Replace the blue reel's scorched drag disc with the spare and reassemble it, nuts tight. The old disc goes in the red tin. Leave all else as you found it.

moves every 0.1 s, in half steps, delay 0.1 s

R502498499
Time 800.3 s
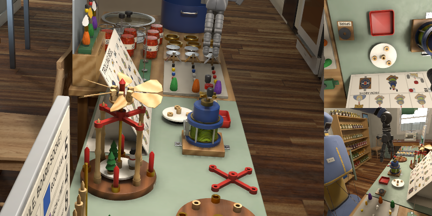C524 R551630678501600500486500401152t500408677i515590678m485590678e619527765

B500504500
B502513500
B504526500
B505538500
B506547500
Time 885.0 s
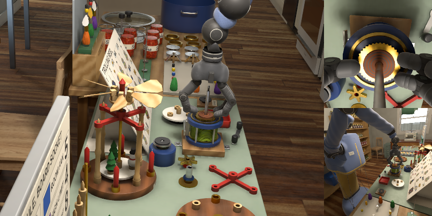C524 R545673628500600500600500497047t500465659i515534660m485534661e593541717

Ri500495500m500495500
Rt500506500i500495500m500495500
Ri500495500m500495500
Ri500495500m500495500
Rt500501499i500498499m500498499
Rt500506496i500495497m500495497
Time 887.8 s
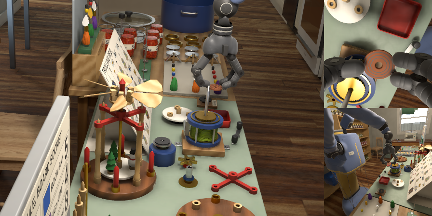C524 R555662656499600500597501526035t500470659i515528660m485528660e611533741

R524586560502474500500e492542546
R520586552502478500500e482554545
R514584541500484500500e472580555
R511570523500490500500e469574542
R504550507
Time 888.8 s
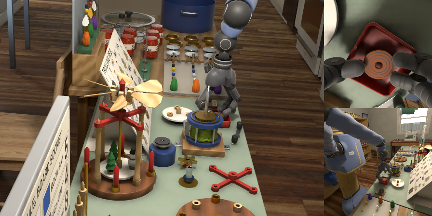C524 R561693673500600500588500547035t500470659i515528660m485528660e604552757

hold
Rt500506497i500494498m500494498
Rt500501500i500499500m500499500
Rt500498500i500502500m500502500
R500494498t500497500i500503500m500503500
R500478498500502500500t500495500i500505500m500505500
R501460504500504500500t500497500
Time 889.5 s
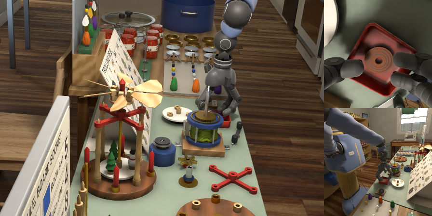C524 R561693673500600500588500547038t500469659i515529660m485529661e604552756

R497446526502510500500i500502500
R491440549502514500500
R487450569500516500500e554486549
R485464583500516500500e549514566
R484480587500516500500e538542576
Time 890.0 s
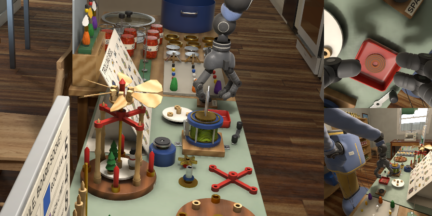C524 R559681683500600500592500538044t500466659i515533660m485533661e615547764

R483492589502518500500
R485506583502518500500
R488518571502514500500
R492528546502508500500
R497530520
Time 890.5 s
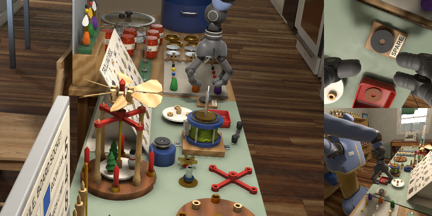C524 R554680706500600499597500524044t500466659i515533660m485533661e624556781

R499518504
hold
hold
hold
R502498499
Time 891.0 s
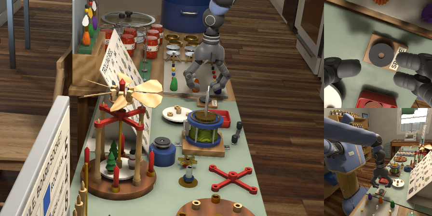C524 R554685709500600500597500523044t500466659i515533660m485533661e624559782

R504506499
R507520498
R507530498e488542515
R505534497e485552519
R502532499
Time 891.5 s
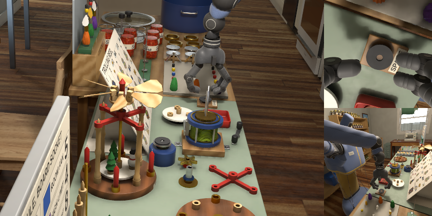C524 R555689709500600500597500523044t500466659i515533660m485533661e623563784

R502524499
R503512497
hold
R500498498
hold
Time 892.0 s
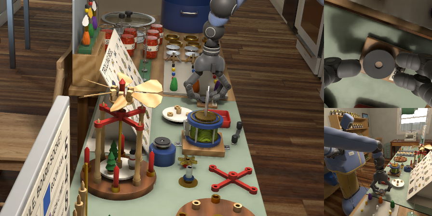C524 R555695709500600500597500523044t500466659i515533660m485533661e621568785

hold
Rt500507500i500495500m500494500
hold
Ri500495500m500494500
Rt500503500i500495500m500494500
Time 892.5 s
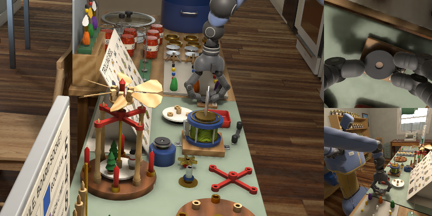C524 R555695709500600500597500523035t500471659i515529661m485528661e620568785

Rt500500498i500497498m500497498
Rt500505496i500494497m500494497
Rt500511494i500492496m500492496
Rt500512494i500492496m500491496
R502490499t500514494i500490496m500490496
R502476499
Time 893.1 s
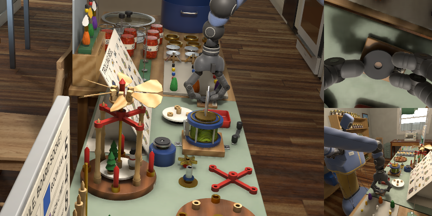C524 R555695709500600500597500523034t500470659i515527660m485527660e620568785

R500456498
R501436496
R501426482e512462486
R496422458e498454468
R495422433
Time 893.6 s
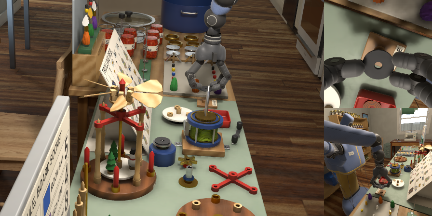C524 R555683708499600500597501523034t500470659i515527660m485527660e624561784

R492428419500500498500
R492434411
R492438409e469460436
R491440405e469460434
R492444403e469468434
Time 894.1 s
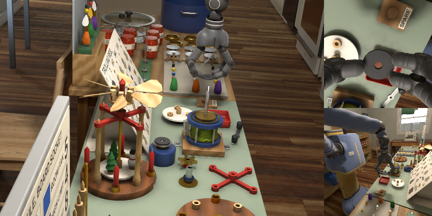C524 R552664687500600500597500523034t500471659i515527660m485527660e617549769

R492450403e469472434
R490450401e468474430
R490452401e480458418
R491456399e490446409
R491458397e485460414
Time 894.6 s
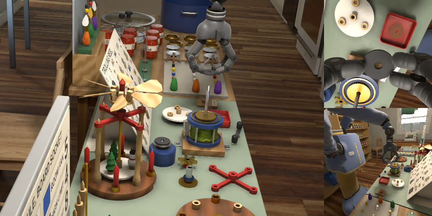C524 R549650660500600500597500523034t500471659i515527660m485527660e610538747

R492464395e475480419
R488476400e470492424
R489490406e469500428
R494506428
R500524461
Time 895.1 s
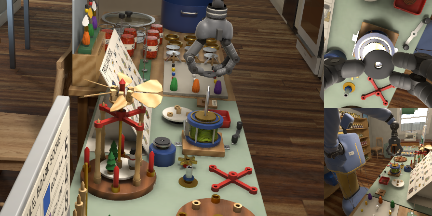C524 R546643633500600501597500523034t500471659i515527660m485527660e604531723

R502524484
R501510496
hold
hold
hold
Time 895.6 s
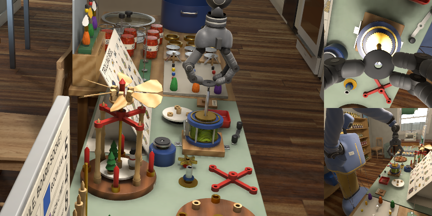C524 R545647628500600500597500523034t500471659i515527660m485527660e600533720

R502500499
R504502499
R505506497
R503510497
R500514498
R500516498
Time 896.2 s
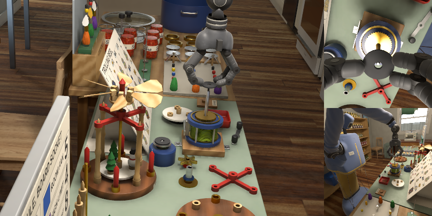C524 R546649628500600500597500523034t500471659i515527660m485527660e600534720

R502516499
R503516497
R503516497
R502516499
R500526498
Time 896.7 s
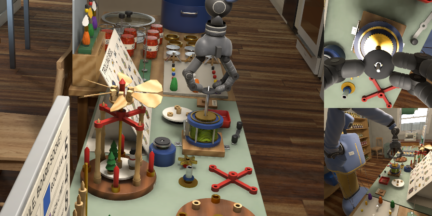C524 R546654628500600500597500523034t500471659i515527660m485527660e597537720

R500546498
R500558498
R500562498
R502550499
R503532497
